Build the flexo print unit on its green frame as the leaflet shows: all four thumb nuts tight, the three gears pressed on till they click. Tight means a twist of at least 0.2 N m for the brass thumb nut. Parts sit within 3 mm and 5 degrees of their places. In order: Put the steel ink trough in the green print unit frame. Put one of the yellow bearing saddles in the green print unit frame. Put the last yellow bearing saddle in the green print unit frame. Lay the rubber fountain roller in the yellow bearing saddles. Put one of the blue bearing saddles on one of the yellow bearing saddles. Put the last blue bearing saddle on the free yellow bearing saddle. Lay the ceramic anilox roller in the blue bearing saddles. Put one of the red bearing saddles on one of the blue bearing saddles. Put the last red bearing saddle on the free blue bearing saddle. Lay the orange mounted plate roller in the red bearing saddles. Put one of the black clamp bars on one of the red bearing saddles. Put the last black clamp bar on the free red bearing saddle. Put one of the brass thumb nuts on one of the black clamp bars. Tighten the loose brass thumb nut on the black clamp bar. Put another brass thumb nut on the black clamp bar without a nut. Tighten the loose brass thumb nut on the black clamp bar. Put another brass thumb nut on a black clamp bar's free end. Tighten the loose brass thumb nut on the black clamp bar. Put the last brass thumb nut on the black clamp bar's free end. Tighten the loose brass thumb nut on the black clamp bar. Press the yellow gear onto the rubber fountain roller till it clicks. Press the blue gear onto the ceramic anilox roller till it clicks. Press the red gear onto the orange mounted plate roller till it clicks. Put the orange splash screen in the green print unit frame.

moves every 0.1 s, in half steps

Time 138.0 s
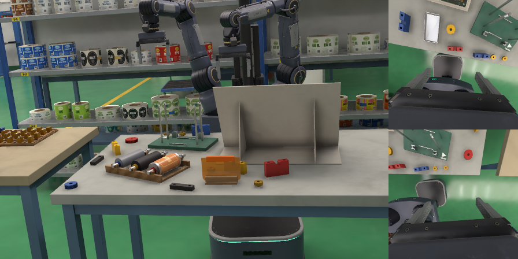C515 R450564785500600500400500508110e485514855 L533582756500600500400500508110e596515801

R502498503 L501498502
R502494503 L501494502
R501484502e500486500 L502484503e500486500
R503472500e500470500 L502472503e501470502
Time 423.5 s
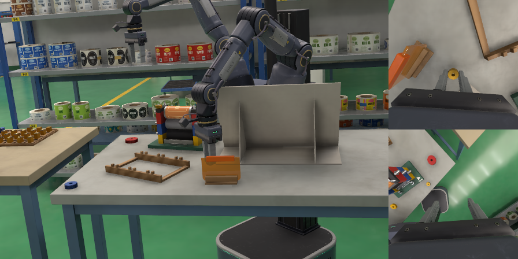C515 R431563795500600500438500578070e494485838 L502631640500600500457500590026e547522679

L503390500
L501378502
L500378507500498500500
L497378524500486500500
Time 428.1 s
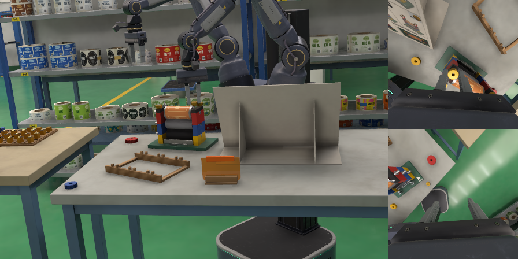C515 R431563795500600500438500578070e494485838 L490596708501600500401501487026e549488725

L503510500
L504510499
hold
hold
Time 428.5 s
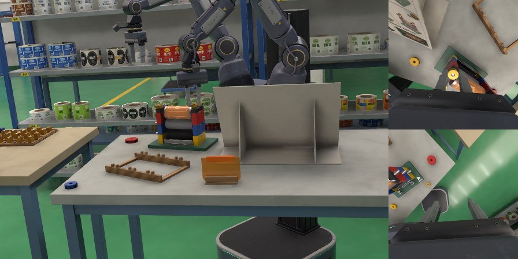C515 R431563795500600500438500578070e494485838 L491598708500600501401500487026e548489725

hold
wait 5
L502498499500518500500
L502500499500554500500
L502500499500582500500
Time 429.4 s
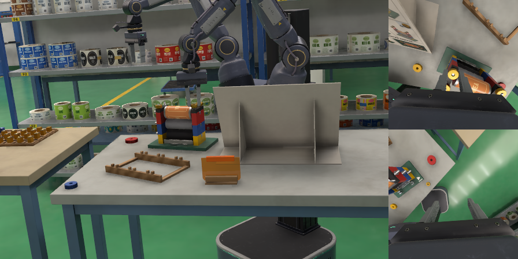C515 R431563795500600500438500578070e494485838 L491598708500600501401500514026e549489723

L502500499500592500500
L503502500500592500500
L503500500501592502500
L504500499501594502500
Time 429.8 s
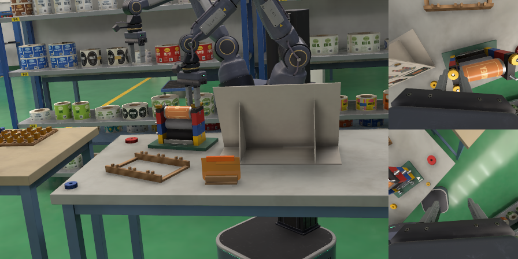C515 R431563795500600500438500578070e494485838 L490598708500600501432500573026e550490716

L504500499500594500500
L504500499500592500500
L504502499500592500500
L504500499500594500500
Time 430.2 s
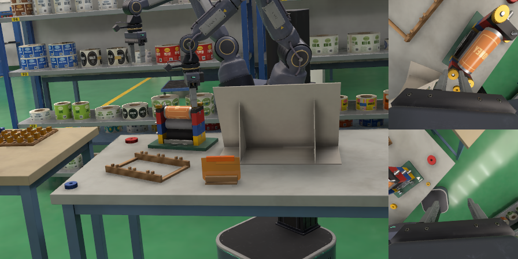C515 R431563795500600500438500578070e494485838 L490598708500600500496500600026e552491710

L504500499500592500500
L505502497500592500500
L505502497500592500500
L505500497499594498500
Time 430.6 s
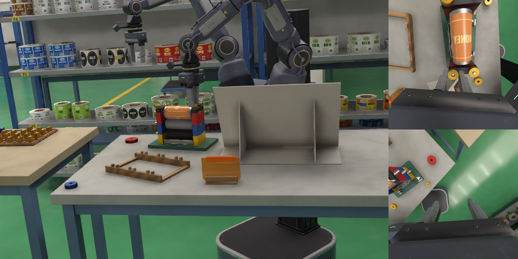C515 R431563795500600500438500578070e494485838 L490598708500600500560500580026e554493704

L505500497499592498500
L505502497500592500500
L504502495500594500500
L504502495500594500500
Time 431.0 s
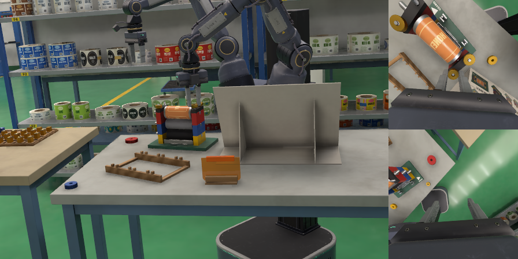C515 R431563795500600500438500578070e494485838 L490598708500600500598500522026e555496698

L504500495500590500500
L502502496500592500500
L502502496498592501500
L502500496498594501500
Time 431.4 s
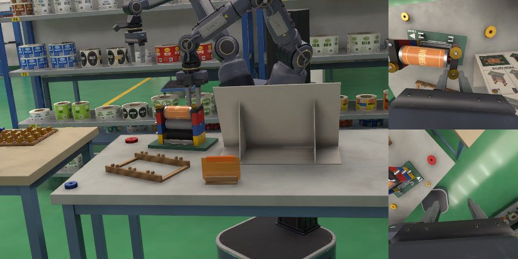C515 R431563795500600500438500578070e494485838 L491598708500600500589500455026e556499693

L502500496498592501500
L502500496500592500500
L502502496500586500500
L502502496498552501500
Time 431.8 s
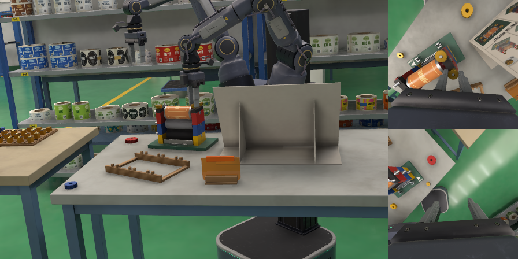C515 R431563795500600500438500578070e494485838 L491599708500600500545500411026e557503688

hold
hold
L502498499500500500500
hold
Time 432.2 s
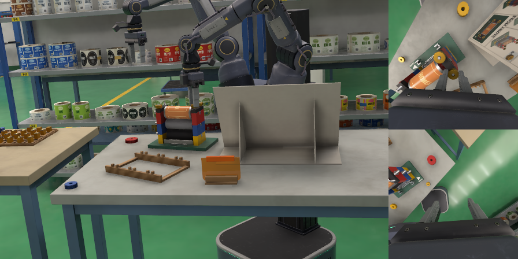C515 R431563795500600500438500578070e494485838 L491599708500600500542500409025e557503687

hold
hold
hold
L503498500500500500500
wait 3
L503498500500500500514
L503498500500500500507
hold
hold
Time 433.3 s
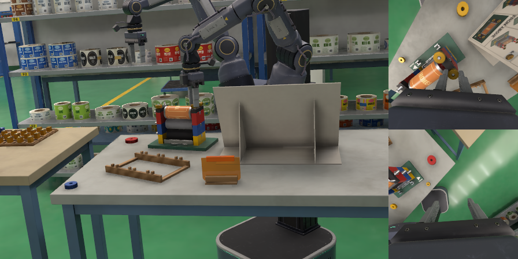C515 R431563795500600500438500578070e494485838 L491599708500600500542500409025e557503687

hold
hold
L502500499500484500500
L500502497500442500500
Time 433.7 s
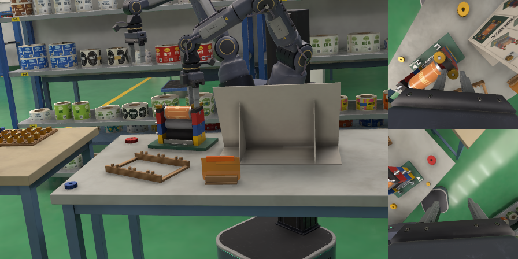C515 R431563795500600500438500578070e494485838 L491599708500600500546500411032e557503688

L500500497498406501500
L502498499498392501500
L503498500500388500500
L503500500500388500500
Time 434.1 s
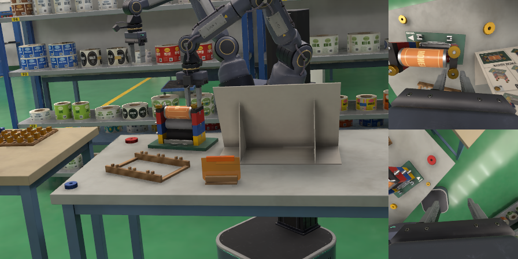C515 R431563795500600500438500578070e494485838 L491599708500600500594500467032e556499693

L503498500500390500500
L503498500500390500500
L503498500500388500500
L503500500500390500500
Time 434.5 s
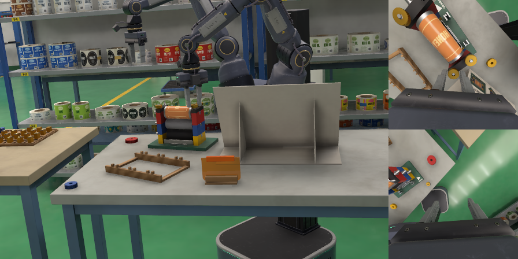C515 R431563795500600500438500578070e494485838 L490599708500600500588500547032e554495700

L503500500500390500500
L503498500500388500500
L503498500499390498500
L503498500499390498500
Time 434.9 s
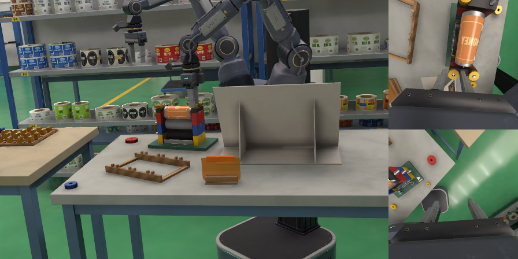C515 R431563795500600500438500578070e494485838 L491599708501600500525500597032e553493706

L503498500500388500500
L503498500498388501500
L503500500498392501500
L503500500500390500500
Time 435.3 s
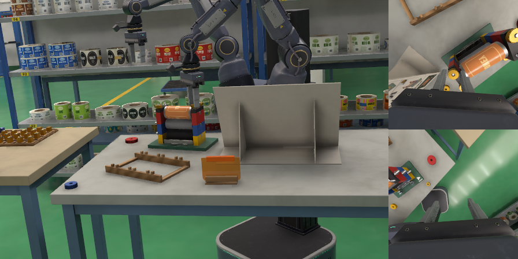C515 R431563795500600500438500578070e494485838 L491599708500600500446500584032e551490714

L502500499500388500500
L502498499500388500500
L503498500500388500500
L503498500500386500500
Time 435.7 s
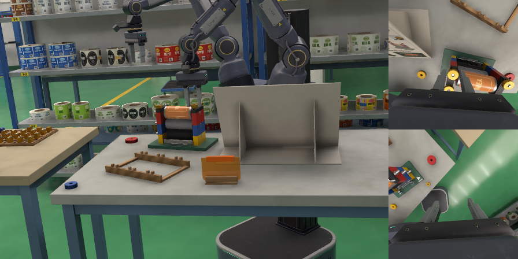C515 R431563795500600500438500578070e494485838 L490599708500600501401500516032e549489722

L503500500498390501500
L503500500498388501500
L503498500500390500500
L503498500500390500500
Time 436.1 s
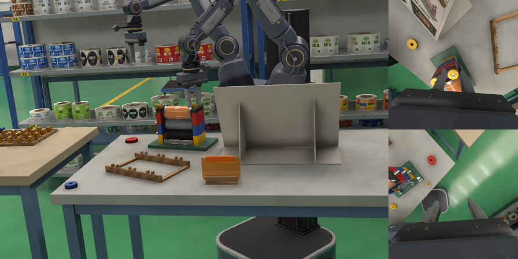C515 R431563795500600500438500578070e494485838 L490599708500600500422500438032e546489731

L502498499500404500500
L503498500500446500500
hold
L504500499498498501500
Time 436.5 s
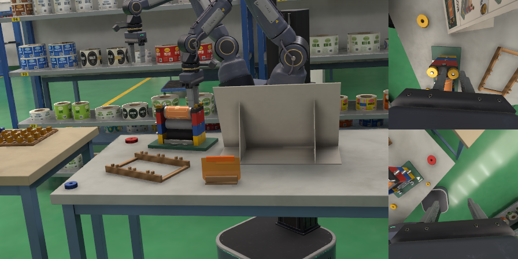C515 R431563795500600500438500578070e494485838 L490599708500600500457500410032e544490736

L503500498498500501468
hold
hold
hold
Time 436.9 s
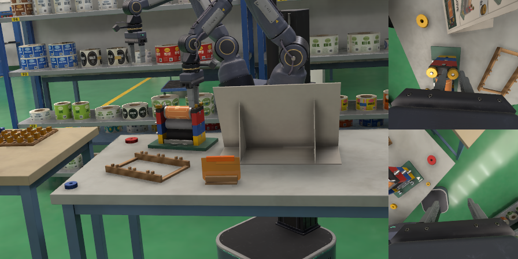C515 R431563795500600500438500578070e494485838 L490599708500600500457500410027e544490736

hold
hold
L502498499500514500500
L502498499500556500500
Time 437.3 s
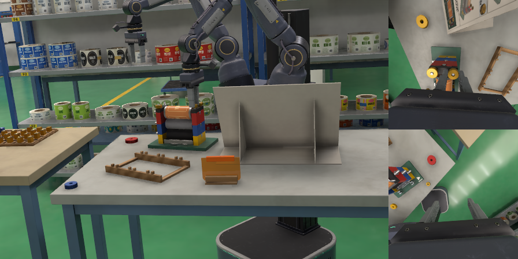C515 R431563795500600500438500578070e494485838 L490599708500600500453500412026e544490736

L502500499501592502500
L502500499501606502500
L502500499500614500500
L502500499500614500500
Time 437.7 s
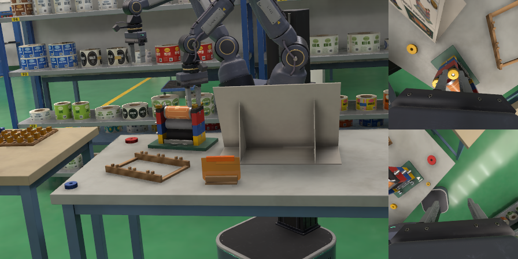C515 R431563795500600500438500578070e494485838 L490599708500600500406500466026e547489727

L502500499500612500500
L502500499500610500500
L502500499502612499500
L502500499502612499500
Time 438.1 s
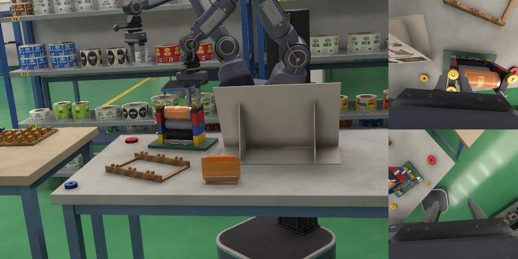C515 R431563795500600500438500578070e494485838 L491599708500600500412500547026e550490719

L502500499501610502500
L502498499501612502500
L502498499500610500500
L502498499500612500500
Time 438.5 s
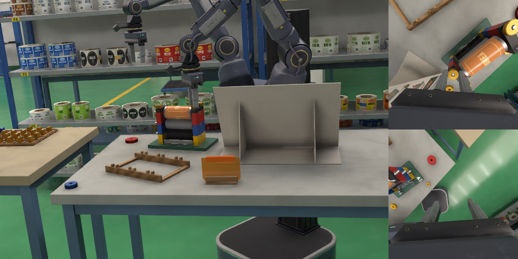C515 R431563795500600500438500578070e494485838 L491599708501600500475500597026e552491711

L502498499501612502500
L502498499501612502500
L502498499500610500500
L502498499500610500500
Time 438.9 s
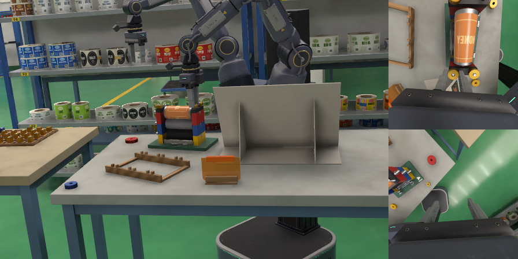C515 R431563795500600500438500578070e494485838 L491599708501600500554500584026e553494703

L502498499501612502500
L502498499501610502500
L503498498500612500500
L502498499500612500500
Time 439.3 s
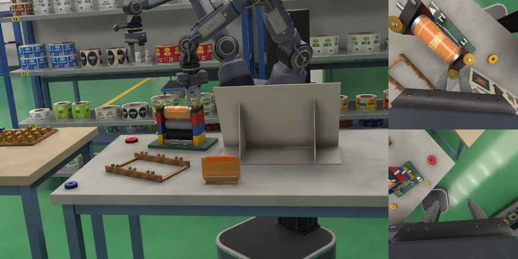C515 R431563795500600500438500578070e494485838 L491599708501600500598499517026e555497697

L502498499500612500500
L502498499500610500500
L502500499501612502500
L503500500501612502500
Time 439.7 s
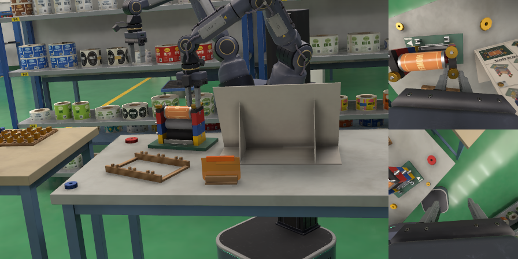C515 R431563795500600500438500578070e494485838 L490599708500600499579500438026e556501691

L503500500500610500500
L504500499500612500500
L504500499500596500500
L503498498500554500500
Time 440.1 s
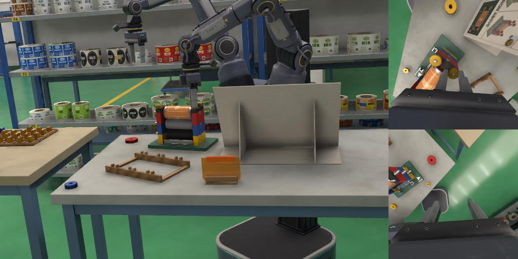C515 R431563795500600500438500578070e494485838 L490599708499600500512500401026e557505685

L503498498500520500500
hold
hold
L503498498500498500514
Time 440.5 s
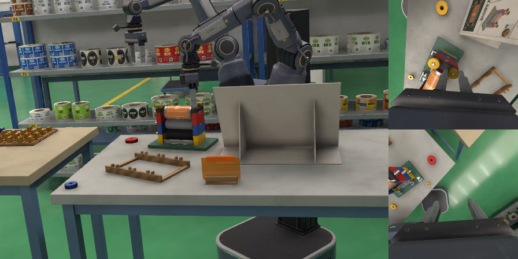C515 R431563795500600500438500578070e494485838 L490599708499600500503500400026e557506685

L503498498500498500507
hold
hold
L503500500500484500500
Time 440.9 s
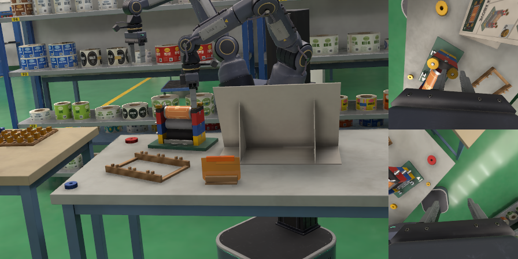C515 R431563795500600500438500578070e494485838 L490599707499600500504500400033e557506685

L503500500500444500500
L503498500500408500500
L503496500500390500500
L503498500500390500500
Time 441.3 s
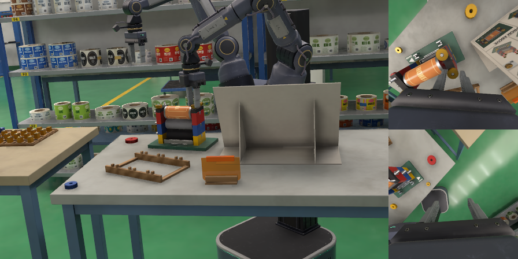C515 R431563795500600500438500578070e494485838 L490599707500600500566500425033e557502689

L503498500500388500500
L503498500498390501500
L503498500498390501500
L503498500500388500500
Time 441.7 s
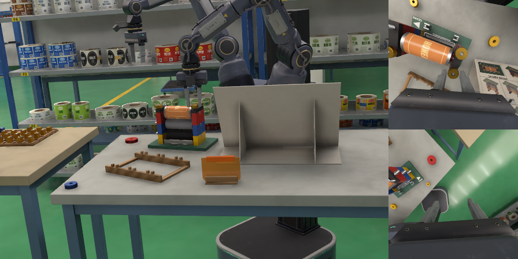C515 R431563795500600500438500578070e494485838 L491599708500600499600500498033e555498695

L503498500500388500500
L503498500500392500500
L503498500500388500500
L503498500500388500500
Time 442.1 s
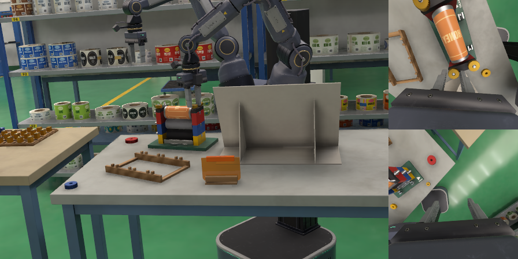C515 R431563795500600500438500578070e494485838 L491599708501600500570500572033e554495701

L503500500500390500500
L503500500500388500500
L503498500500388500500
L503498500500388500500
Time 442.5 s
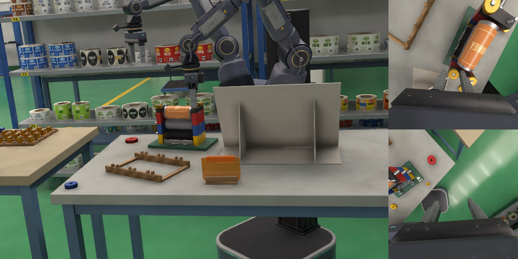C515 R431563795500600500438500578070e494485838 L490599708500600501494500600033e552492708

L503498500500392500500
L503500500500390500500
L503500500500390500500
L503498500500392500500
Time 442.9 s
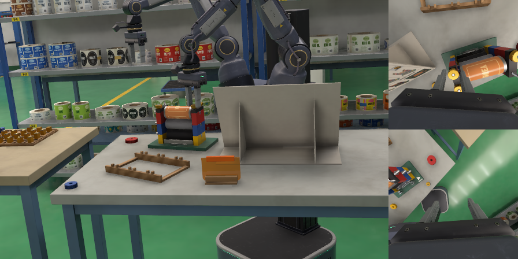C515 R431563795500600500438500578070e494485838 L490599708500600501422499563033e551490715

L503498500500390500500
L503500500499392498500
L503500500499388498500
L501498502498388501500
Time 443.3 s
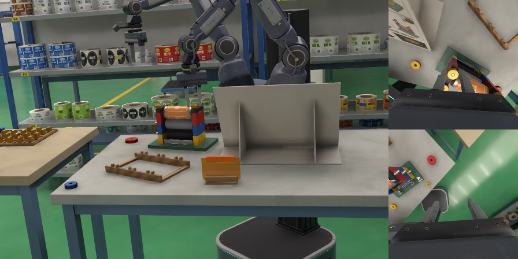C515 R431563795500600500438500578070e494485838 L490599708500600501401500486033e548489724

L503498500498390501500
L502498499500392500500
L502498499500392500500
L503500500500404500500
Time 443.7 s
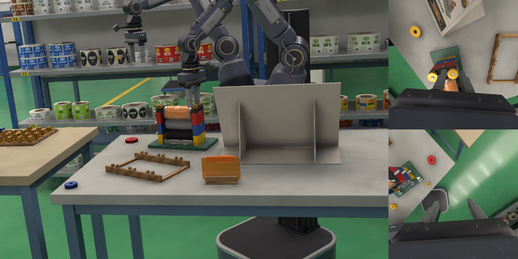C515 R431563795500600500438500578070e494485838 L490599708500600500442500418033e545490733

L503500500498444501500
L504498499498482501500
hold
L503498500500502500468
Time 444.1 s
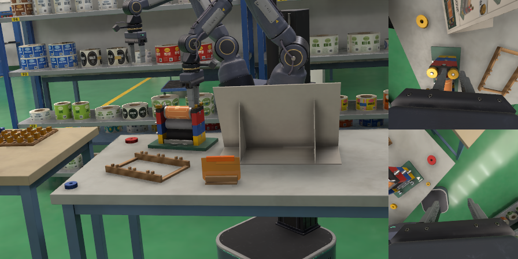C515 R431563795500600500438500578070e494485838 L490599708500600500456499410033e544490736

L502500499500502500500
hold
hold
L502498499500514500500
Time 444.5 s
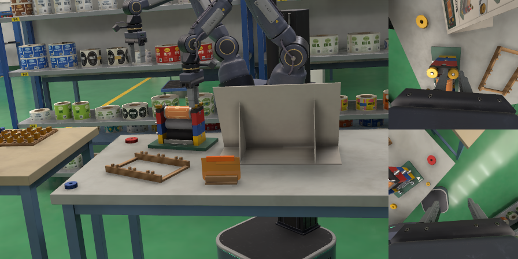C515 R431563795500600500438500578070e494485838 L490599708500600500454500411026e544490736

L502500499500554500500
L503500498501592502500
L503500498501610502500
L503500498500614500500
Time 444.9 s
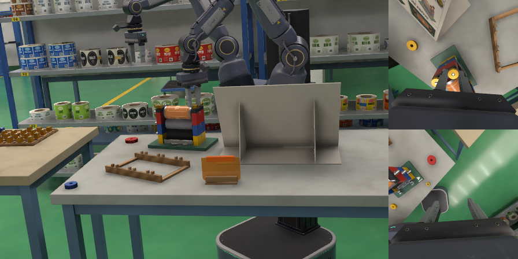C515 R431563795500600500438500578070e494485838 L490599708500600500409500458026e547489729

L503500498500610500500
L503500498500612500500
L502500499500614500500
L502500499500614500500
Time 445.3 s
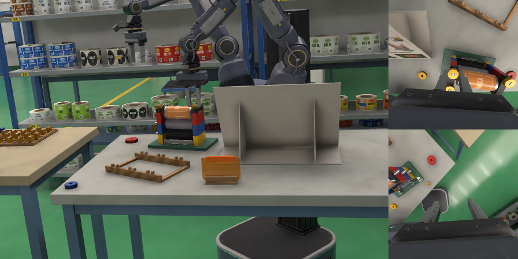C515 R431563795500600500438500578070e494485838 L491599708500600500408500539026e549489720

L502500499500610500500
L502500499500612500500
L502500499500612500500
L502500499500614500500
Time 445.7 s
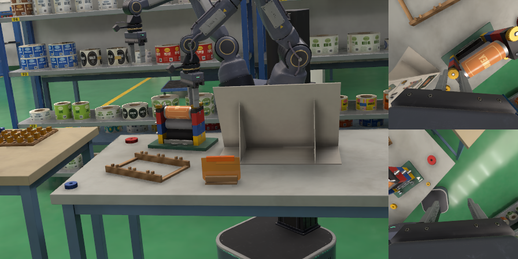C515 R431563795500600500438500578070e494485838 L491599708501600500466500594026e551491713

L502500499500614500500
L502500499500612500500
L502500499500612500500
L502500499503610500500
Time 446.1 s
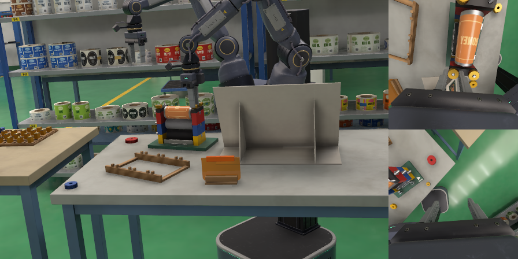C515 R431563795500600500438500578070e494485838 L491599708501600499547500588026e553493705

L502500499503612500500
L502498499500612500500
L502498499500612500500
L502498499500610500500
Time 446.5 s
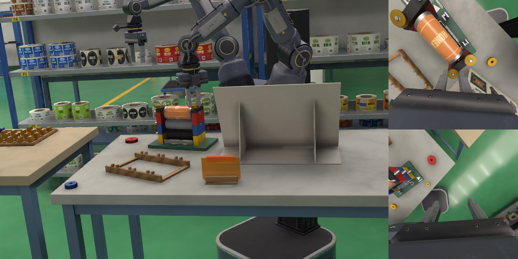C515 R431563795500600500438500578070e494485838 L491599708501600500597499524026e554496698

L502500499501612502500
L502500499501608502500
L502500499500608500500
L502500499500612500500
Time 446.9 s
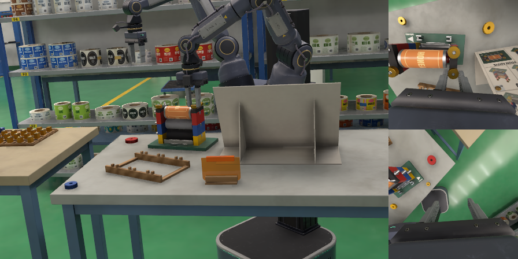C515 R431563795500600500438500578070e494485838 L490599708500600500584499446026e556500692

L502500499500614500500
L502500499500612500500
L502500499501612502500
L503498498501596502500
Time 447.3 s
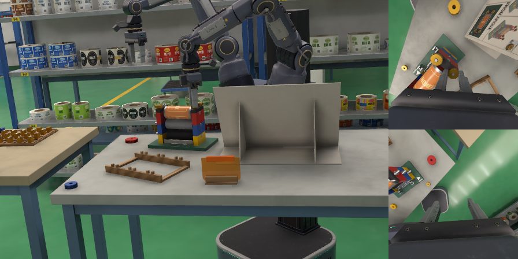C515 R431563795500600500438500578070e494485838 L490599708500600500517500402026e557505686

L503498498500554500500
hold
L503498498500502500500
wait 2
L503498500500500500500
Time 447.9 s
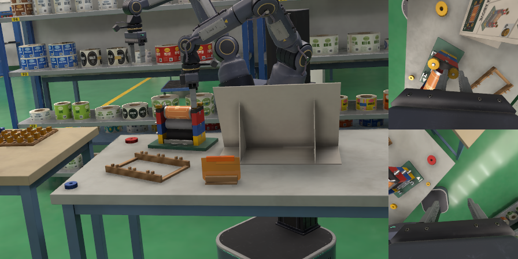C515 R431563795500600500438500578070e494485838 L490599708500600500501500400025e557506684

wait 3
L503498500500498500515
L503498500500500500507
L503498500500500500500
hold
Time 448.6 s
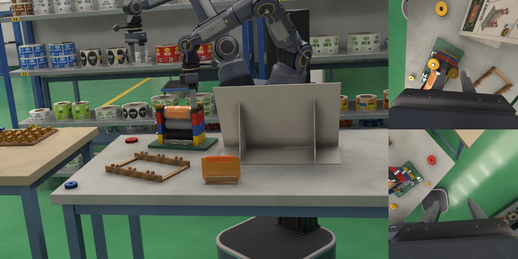C515 R431563795500600500438500578070e494485838 L490599708500600500501500400041e557506684

hold
hold
L502500499500492500500
L503500498500452500500
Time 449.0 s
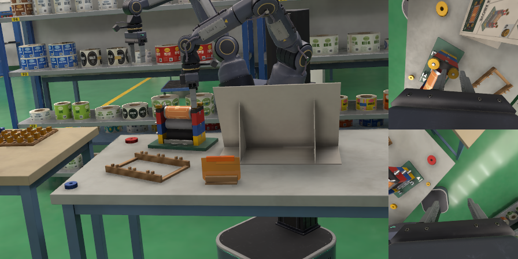C515 R431563795500600500438500578070e494485838 L490599708500600500504500400032e557506685

L503500498498412501500
L503498500498394501500
L503498500500390500500
L503498500500388500500
